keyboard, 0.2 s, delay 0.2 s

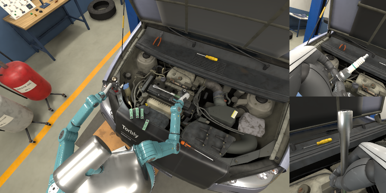R 268 1061 625, -4 42 90, 95 -27 17, 0, tips 12 43 125, 19 50 125, 6 45 62. L -224 838 523, 87 46 14, 13 6 -99, 2, tips 18 -34 106, 19 -57 107, 7 -45 63. Base. Camera 2006, -6 88 48, 100 7 0

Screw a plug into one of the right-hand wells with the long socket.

R> a2 f2 w40 k5 thumb 1 0 0 L> x2 index 0 -1 1
